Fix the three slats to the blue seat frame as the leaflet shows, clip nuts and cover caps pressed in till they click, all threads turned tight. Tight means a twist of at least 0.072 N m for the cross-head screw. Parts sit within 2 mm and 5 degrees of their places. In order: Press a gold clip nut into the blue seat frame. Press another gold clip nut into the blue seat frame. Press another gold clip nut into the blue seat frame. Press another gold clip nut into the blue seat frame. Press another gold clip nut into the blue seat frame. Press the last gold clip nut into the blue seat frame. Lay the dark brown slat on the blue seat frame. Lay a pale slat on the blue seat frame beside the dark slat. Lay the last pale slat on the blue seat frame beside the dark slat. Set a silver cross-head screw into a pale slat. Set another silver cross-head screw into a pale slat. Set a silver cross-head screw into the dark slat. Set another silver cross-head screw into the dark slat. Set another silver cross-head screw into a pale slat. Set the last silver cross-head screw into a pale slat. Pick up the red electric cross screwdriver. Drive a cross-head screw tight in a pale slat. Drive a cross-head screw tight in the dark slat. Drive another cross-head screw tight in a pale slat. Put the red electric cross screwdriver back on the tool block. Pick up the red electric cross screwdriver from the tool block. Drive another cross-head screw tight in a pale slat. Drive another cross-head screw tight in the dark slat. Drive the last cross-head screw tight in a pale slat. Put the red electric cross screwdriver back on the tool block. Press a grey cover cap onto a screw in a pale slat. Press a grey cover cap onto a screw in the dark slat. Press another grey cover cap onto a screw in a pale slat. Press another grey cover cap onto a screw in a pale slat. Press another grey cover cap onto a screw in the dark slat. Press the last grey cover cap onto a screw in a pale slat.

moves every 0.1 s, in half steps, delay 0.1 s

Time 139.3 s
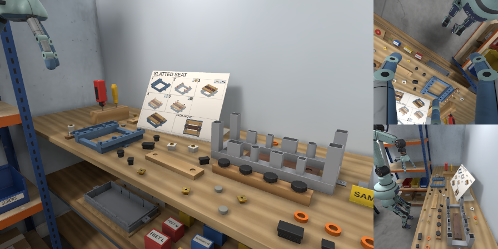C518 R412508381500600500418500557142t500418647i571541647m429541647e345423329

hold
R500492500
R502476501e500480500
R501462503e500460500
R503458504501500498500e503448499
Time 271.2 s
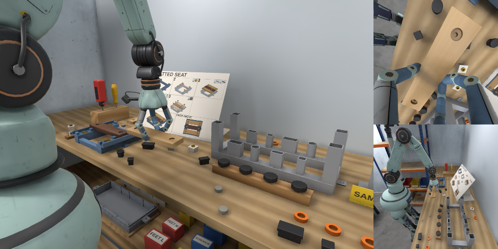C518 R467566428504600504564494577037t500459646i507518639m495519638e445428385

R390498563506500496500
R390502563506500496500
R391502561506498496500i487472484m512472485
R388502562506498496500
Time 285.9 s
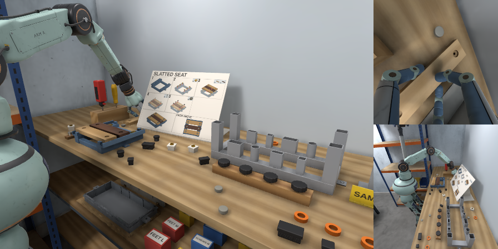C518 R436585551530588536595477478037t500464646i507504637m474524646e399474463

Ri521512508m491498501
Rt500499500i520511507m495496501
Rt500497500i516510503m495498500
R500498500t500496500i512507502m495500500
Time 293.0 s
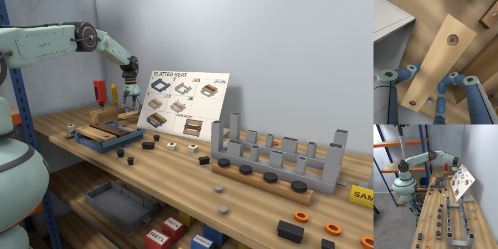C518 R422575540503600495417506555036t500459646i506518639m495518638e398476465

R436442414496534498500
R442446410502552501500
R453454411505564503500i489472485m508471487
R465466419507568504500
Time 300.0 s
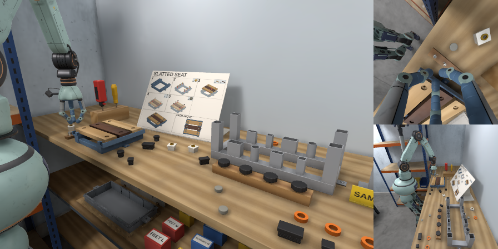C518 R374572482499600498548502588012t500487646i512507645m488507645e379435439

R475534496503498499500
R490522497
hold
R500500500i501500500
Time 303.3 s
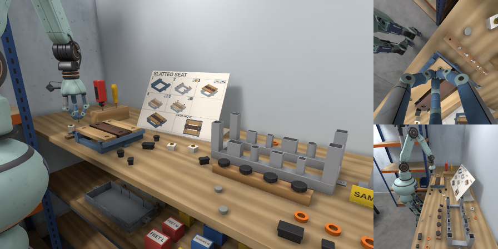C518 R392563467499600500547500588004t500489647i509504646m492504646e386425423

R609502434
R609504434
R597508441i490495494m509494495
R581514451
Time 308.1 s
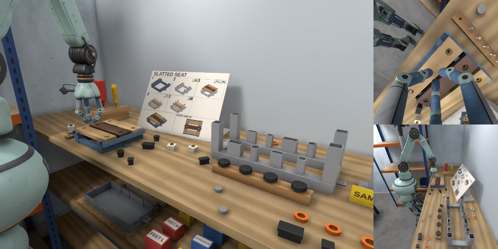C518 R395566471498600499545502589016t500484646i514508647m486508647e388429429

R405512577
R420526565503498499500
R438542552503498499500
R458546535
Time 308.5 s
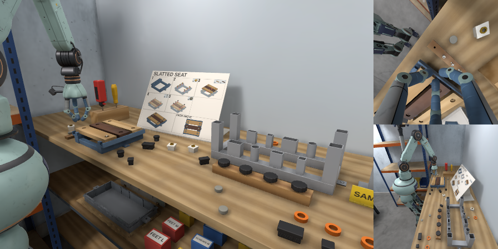C518 R378572485500600499544501590016t500484646i514508647m486508647e380435439

R476542521
R491526509503500499500
hold
hold
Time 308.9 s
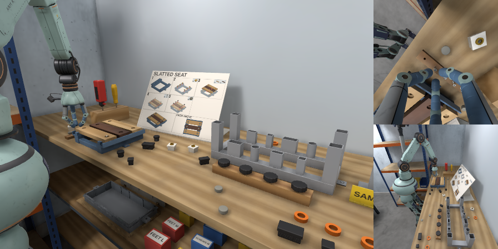C518 R375577488500600500544500590016t500484646i514508647m486508647e378440444

hold
R500516500
R500530500
R500532500
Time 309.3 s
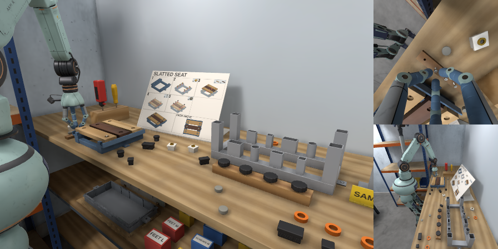C518 R375580488500600500544500590016t500484646i514508647m486508647e378440445

R500526500
R500514500
hold
hold
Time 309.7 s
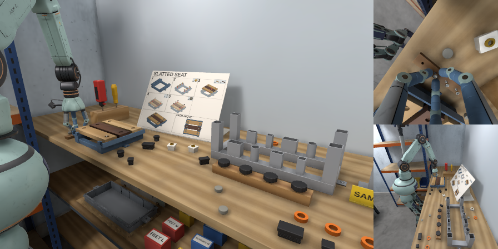C518 R375584488500600500544500590016t500484646i514508647m486508647e378444449

Rt500504501i495497500m504498500
hold
Rt500505500i495497500m505498500
Rt500506500i495497500m505497500
Rt500506500i495497500m505497500
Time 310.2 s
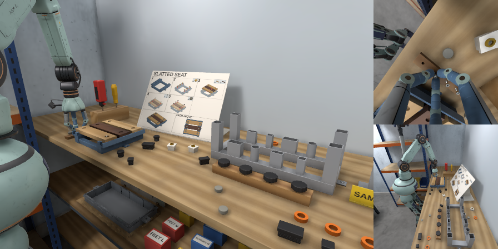C518 R375584488500600500544500590007t500489647i510505647m490506647e378444448

Rt500503498i495498497m504498497
R500500500t500505496i491495494m508495494
Rt500508494i487493491m512493492
Ri488493492m511494493
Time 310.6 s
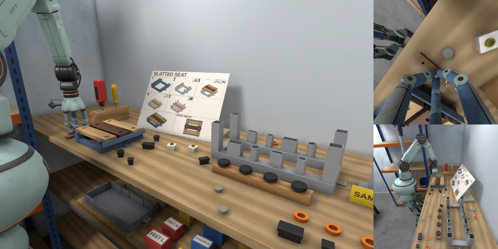C518 R375584488500600500544500590005t500490647i509505647m491505646e378444448

Ri489494493
hold
R500498500
R500494500
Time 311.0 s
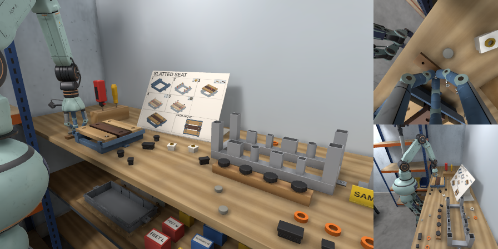C518 R375584488500600500544500590004t500490646i508504646m491506646e378444448

R500486500
R500474500
R503454499i490496494m510491493
R507438495
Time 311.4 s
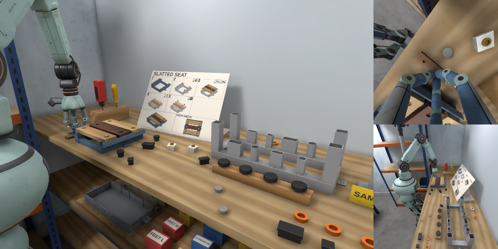C518 R375580488500600500544500590004t500490646i508503646m491507646e378440444

R517442484
R531456471i490497495
R547476456
R557490446
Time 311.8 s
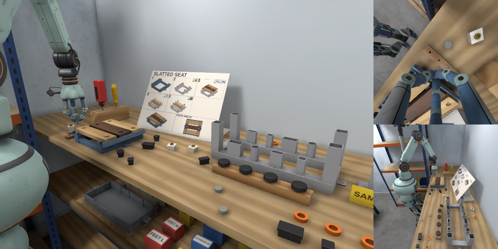C518 R378569485500600501544499590004t500490646i508504646m491506646e380433437

R551500452
R535504466
R517504484
R506502496498500499500
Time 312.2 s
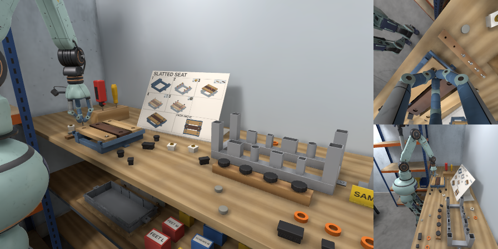C518 R389569474500600501544499590004t500490646i508504646m490505646e385430431

hold
hold
hold
R496502500
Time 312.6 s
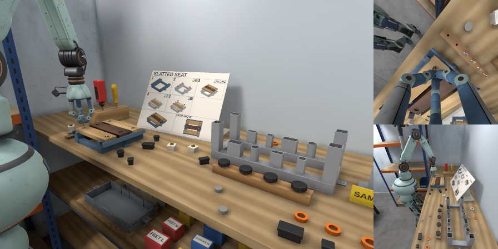C518 R389569474500600500544500590004t500490646i508504646m490505646e385430432

R494504499
R494506499
R496508498
R500508500
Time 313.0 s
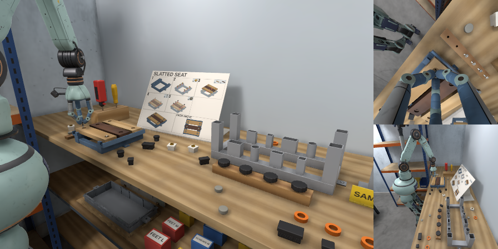C518 R388570474500600500544500590004t500490646i508504646m490505646e385430432

R503508499
R504508500
R506508501
R504508502498500499500
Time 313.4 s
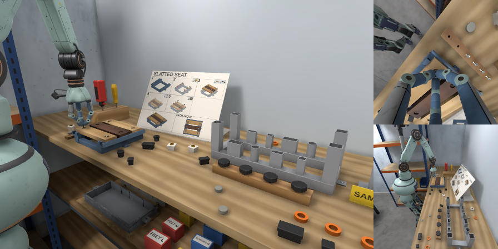C518 R389571474500600500544500590004t500490646i508504646m490505646e385431434

R499508502495500497500
R498510504495500497500
R498508504495500497500t500506497i492497496m508494495
Rt500502499i497499499m503498499
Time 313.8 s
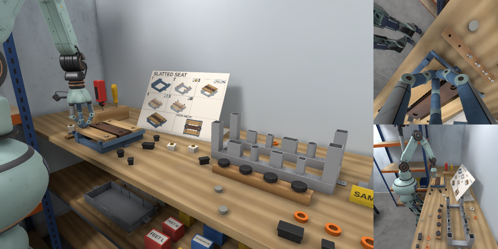C518 R389574475502600496544503590004t500490646i508504646m490505646e385434437

R500502500498500499500t500499500i501501500m499500500
Rt500497500i503502500m497501500
Rt500497500m497501500
hold
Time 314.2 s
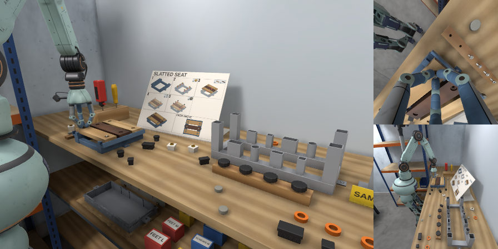C518 R389574475502600495544503590009t500487646i510506646m488507647e385434437

Rt500498500i502501500m500501500
Ri502501500
Rt500498500i503502500m499501500
hold
R500498500
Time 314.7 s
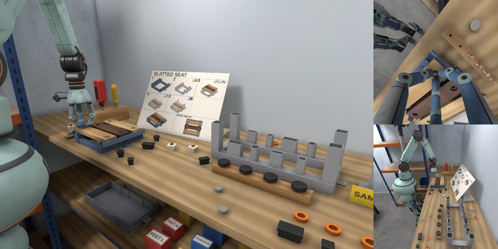C518 R389574475502600495544503590014t500485646i513507646m487508647e385434437

R500496500
R500494500
hold
hold
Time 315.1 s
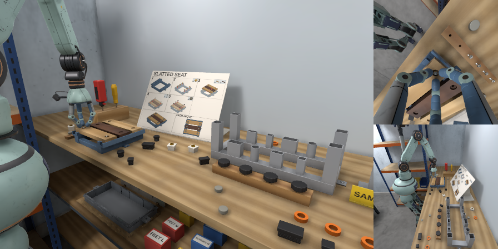C518 R389573475502600495544503590016t500484646i514508646m486508647e385433436

hold
R494494512
R487490529502498501500
R477492554504496502500
R468498571505496503500
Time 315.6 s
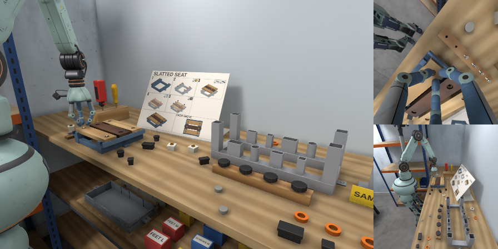C518 R387572478502600496544503590016t500484646i514508646m486508647e384434437

R469508574505496503500
R473518562505496503500
R483526543
R490530524
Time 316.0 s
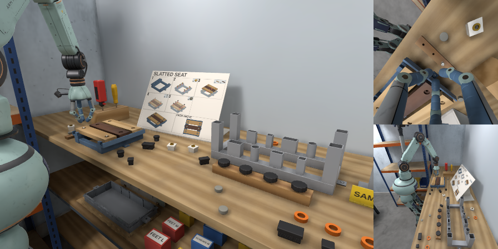C518 R381574494500600499541500591016t500484646i514508646m486508647e381440445

R496520512
R499508502
hold
hold
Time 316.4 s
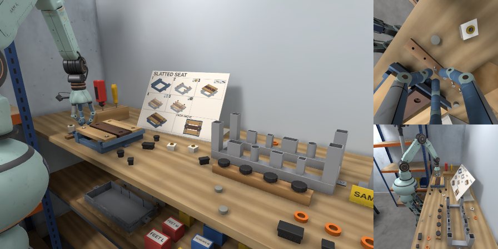C518 R380578496500600500540500591016t500484646i514508646m486508647e381443447

R500514500
R500530500
R501534498
R501524498t500505500i496498500m505497499
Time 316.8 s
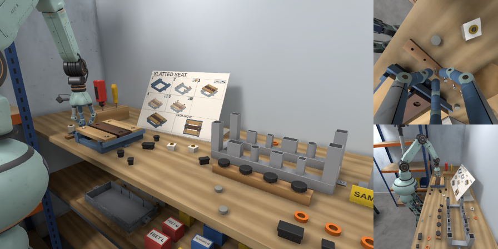C518 R380582495500600500540500591016t500484646i514508646m486508647e381445450

R500514500
Rt500505500i496498500m505497500
R500500500t500505500i496497500m504498500
Rt500501500i500499500m501500500
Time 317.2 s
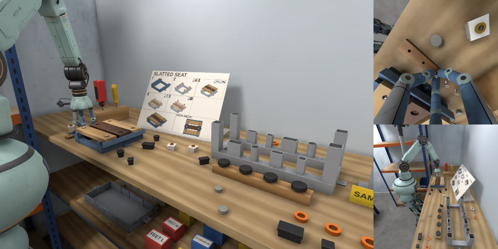C518 R380584495500600500541500591007t500489647i511507647m490506647e381447451

Rt500503498i496497497m504498497
Rt500506496i491495494m508495494
Rt500508495i489494493m511494493
Rm510494494
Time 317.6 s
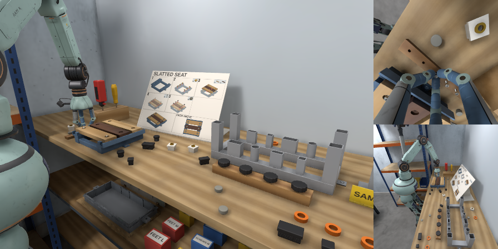C518 R380584495500600500541500591005t500490646i510506646m492505646e381447451

Rm509495495
hold
R500498500t500507497
R500494500
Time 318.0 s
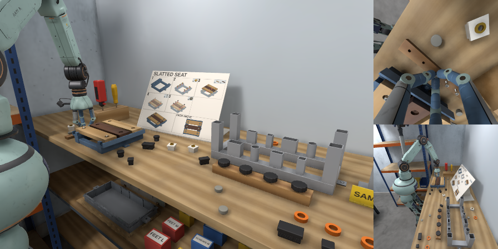C518 R380584495500600500541500591004t500491646i509506646m492505645e381446451

R500482500
R501468498
R507446495
R516428490
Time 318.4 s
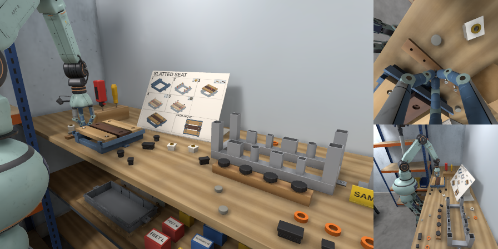C518 R380580495500600500540500591004t500491646i509506646m492504645e381444448

R533428479
R551440465
R574462450
R593478440
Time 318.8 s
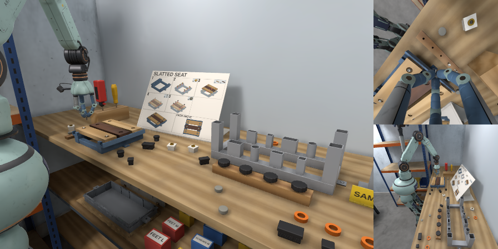C518 R389565489500600500540500591004t500491646i509506646m492504645e386432435

R603490433
R606498433
R605502430
R604504432
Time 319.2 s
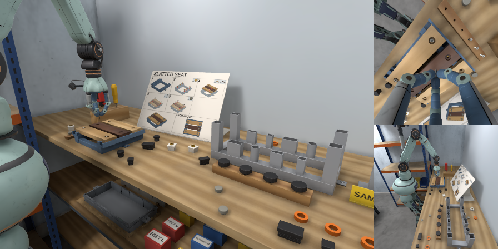C518 R411563475500600500541500591004t500491646i509506646m492504645e395429426

R593508440
R579514450
R553526466
R530532481
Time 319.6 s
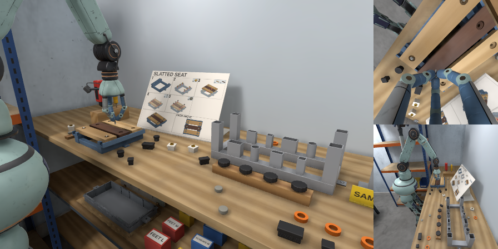C518 R430565462500600500541500591004t500491646i509506646m491504645e404430423

R513520493500500500500
R504506497
hold
hold
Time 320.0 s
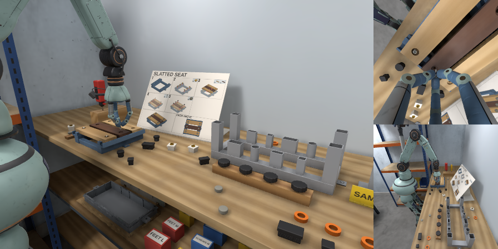C518 R432569460500600500541500591004t500491646i509506646m492504645e406431424

hold
R498504499
R497506496t500507496i491494495m510496495
R496508496
